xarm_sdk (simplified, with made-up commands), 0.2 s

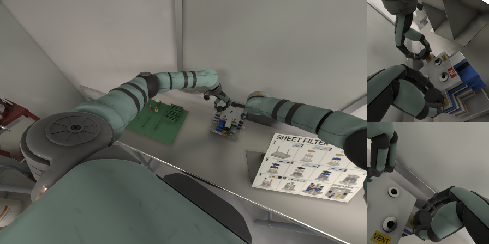R 592 -12 160, 0 -1 -100, 100 -5 0, 30, tips 14 19 104, 19 61 106, 4 62 105. L 572 121 159, 0 1 -100, -42 91 1, 30, tips 15 -18 105, 18 -60 106, 3 -60 105. Base. Head 33 54. Camera 58 41 673, 50 32 -81, 54 -84 0
right.set_servo_cartesian([592.1, -12.1, 159.6, 179.8, 0.7, 87.1])
right.set_gripper_position(316)
right.move_thumb(13.7, 19.0, 104.3)
right.move_index(18.7, 61.4, 105.6)
right.move_middle(3.7, 61.7, 105.3)
left.set_servo_cartesian([571.6, 120.8, 159.1, 179.7, 0.3, -155.2])
left.set_gripper_position(316)
left.move_thumb(14.8, -17.9, 104.8)
left.move_index(18.3, -60.4, 105.7)
left.move_middle(3.2, -60.4, 105.0)
base.move(0.0, 0.0, 0.0)
head.move(32.6, 53.5)

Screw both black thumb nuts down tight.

right.set_servo_cartesian([592.3, -12.1, 159.4, 180.5, 0.5, 108.7])
right.set_gripper_position(394)
right.move_thumb(13.2, 14.4, 104.3)
right.move_index(18.7, 65.4, 105.6)
right.move_middle(3.7, 65.7, 105.3)
left.set_servo_cartesian([571.7, 120.1, 158.5, 179.7, 0.2, -133.0])
left.set_gripper_position(386)
left.move_thumb(14.4, -13.9, 104.8)
left.move_index(18.4, -65.0, 105.7)
left.move_middle(3.2, -64.9, 105.0)
head.move(32.5, 53.5)
